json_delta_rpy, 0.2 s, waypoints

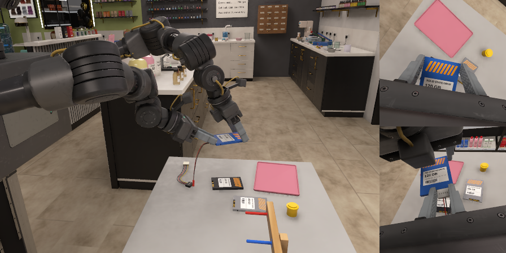R 616 113 183, 79 33 -51, 39 -92 0, 23. L 701 163 183, 44 18 -88, 39 -92 0, 69. Camera 688 -707 524, -15 93 -34, 99 15 -3

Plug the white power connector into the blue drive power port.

{"right": {"position": {"x": -1.3, "y": -1.0, "z": 2.9}, "rotation": {"roll": 0.3, "pitch": -0.2, "yaw": -0.1}, "grip": 0.00}, "left": {"position": {"x": -5.6, "y": -3.5, "z": 0.2}, "rotation": {"roll": -0.5, "pitch": 1.3, "yaw": -0.7}, "grip": 0.54}}
